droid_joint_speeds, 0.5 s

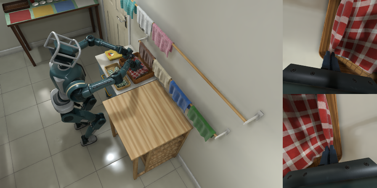R joints 99 9 -120 64 61 -42 -16, 711 -45 90, 74 6 -67, 66 8 75, 4. L joints 90 21 -98 70 51 -60 -22, 704 124 103, 70 7 -71, -71 -6 -71, 4. Torso joints 297. Base. Camera 4 -1210 1510, 31 50 -81, 87 -49 3

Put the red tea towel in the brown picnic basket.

[-0.05, -0.02, 0.18, -0.19, 0.68, -0.29, -0.71, 0.97, -0.01, -0.07, 0.11, -0.18, 0.48, -0.27, -0.33, 0.96, 0.001, 0.000, 0.000, 0.000]
